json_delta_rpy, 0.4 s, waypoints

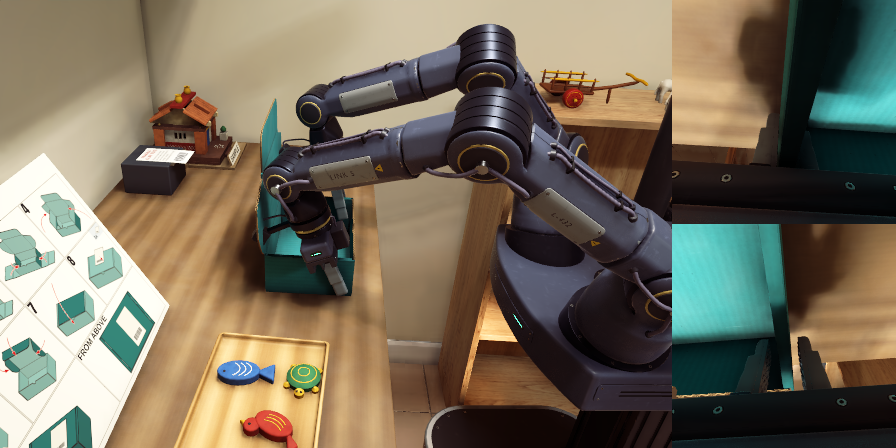R 487 -184 882, -26 2 -97, -6 -100 0, 26. L 500 39 851, -39 1 -92, -7 -100 2, 9. Base. Camera 568 791 1393, -6 -87 -49, -100 4 5

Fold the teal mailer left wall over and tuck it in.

{"right": {"position": {"x": 22.7, "y": -50.8, "z": 69.9}, "rotation": {"roll": 5.3, "pitch": -14.9, "yaw": -1.8}, "grip": 0.00}, "left": {"position": {"x": -2.6, "y": 0.4, "z": -4.1}, "rotation": {"roll": -0.4, "pitch": 2.5, "yaw": -0.5}, "grip": 0.00}}
